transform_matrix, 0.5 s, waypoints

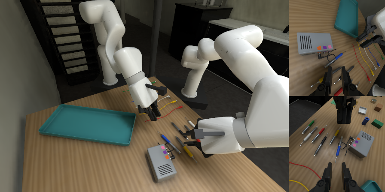R 565 87 995, 34 57 -75, 90 -42 9, 23. L 658 230 1004, -23 -62 -75, -88 -21 43, 21. Camera 938 95 1413, -74 -10 -66, -18 98 5
right matrix: 0.267 0.902 0.341 0.565 0.706 -0.423 0.567 0.087 0.656 0.089 -0.750 0.995; gripper: 0.023
left matrix: 0.426 -0.876 -0.227 0.658 -0.759 -0.209 -0.617 0.230 0.493 0.435 -0.753 1.004; gripper: 0.021

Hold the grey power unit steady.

right matrix: 0.449 0.784 0.428 0.595 0.575 -0.621 0.533 0.128 0.683 0.007 -0.730 0.951
left matrix: 0.643 -0.744 -0.183 0.701 -0.621 -0.366 -0.693 0.225 0.448 0.559 -0.698 0.962
